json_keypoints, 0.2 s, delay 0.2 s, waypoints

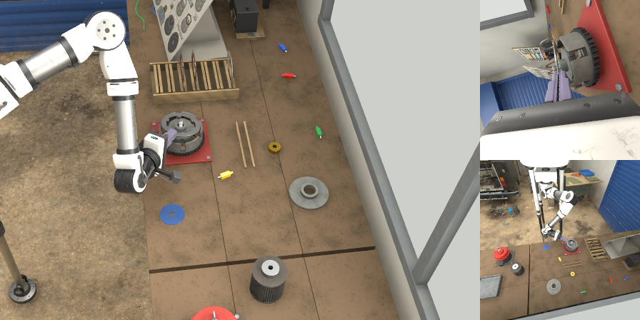R 680 180 889, 41 88 -24, -10 -21 -97, 1. Base. Camera 758 -1023 2274, 6 63 -78, 100 -2 6
{"arm": {"points": [631.4, 73.8, 917.5, 681.4, 181.9, 899.5, 679.2, 177.4, 878.9]}, "base": [0.0, 0.0, 0.000]}

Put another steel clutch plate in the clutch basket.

{"arm": {"points": [631.0, 73.9, 907.6, 681.0, 181.9, 889.1, 679.0, 177.6, 869.6]}, "base": [0.0, -0.2, 0.000]}
